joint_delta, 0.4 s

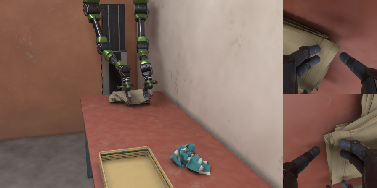R joints -18 27 47 -7 -45 -149, 606 -28 868, -19 16 -97, -97 9 21, 36, tips 0 -27 145, 12 26 146, -12 26 146. L joints -13 25 51 -17 -50 -149, 612 121 871, -19 -1 -98, 96 20 -19, 36, tips 0 27 146, 12 -26 147, -12 -26 147. Torso joints 807. Base. Camera 2726 -570 1539, -92 28 -28, 29 96 0

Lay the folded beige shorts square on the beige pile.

R492450602447515543499t500500500i500499500m500500500 L497456591478524517501t500500500i500500500m500499500
